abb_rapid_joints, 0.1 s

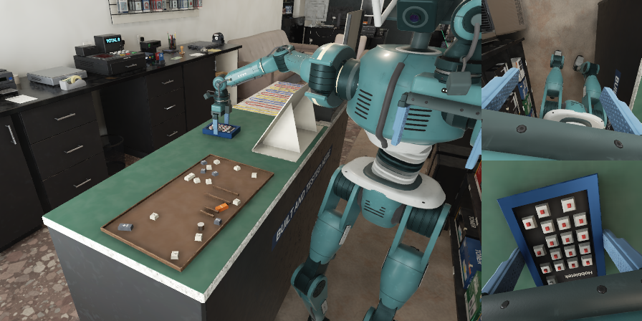R joints 91 125 -118 64 -77 64 5, -6 -750 879, 0 -1 -100, -93 -36 0, 102. L joints 127 45 -93 120 125 -97 77, 320 147 1202, 0 0 -100, 0 -100 0, 110. Torso joints 446. Base. Camera 911 250 1440, -64 -61 -48, -70 72 2
T_ROB_R: MoveAbsJ [90.5,124.6,-118.2,64.0,-77.4,64.5,5.4], vmax, fine, tool0;
T_ROB_R: g_MoveTo 101.5;
T_ROB_L: MoveAbsJ [127.3,44.7,-92.5,120.1,124.9,-97.0,76.9], vmax, fine, tool0;
T_ROB_L: g_MoveTo 110.0;
Set_torso [446.1];
Set_base [0.0,0.0,0.0];

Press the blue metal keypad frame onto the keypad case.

T_ROB_R: MoveAbsJ [90.8,124.5,-118.7,63.7,-77.3,64.3,5.2], vmax, fine, tool0;
T_ROB_R: g_MoveTo 110.0;
T_ROB_L: MoveAbsJ [127.2,44.8,-92.6,120.2,124.8,-96.9,76.9], vmax, fine, tool0;
